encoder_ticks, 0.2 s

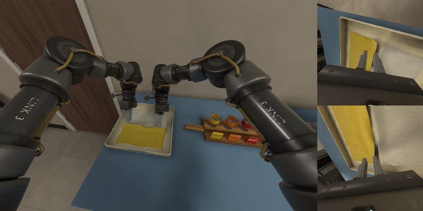R joints 107 -8 -129 70 -57 58 -91, 495 -4 873, -46 7 -88, 87 -13 -47, 18. L joints 109 3 -137 71 -72 55 48, 522 172 875, -46 7 -88, 87 -13 -47, 18. Torso joints 645. Base. Head 0 43. Camera 134 0 1346, 73 0 -68, 0 -100 0
3269,1960,581,2840,1404,2704,1009,18,3285,2078,489,2856,1229,2674,2597,18,645,0,0,2048,2049,2537

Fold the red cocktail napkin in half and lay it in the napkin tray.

3316,1979,609,2884,1391,2677,1027,23,3330,2111,542,2913,1222,2631,2636,23,645,0,0,2048,2047,2537
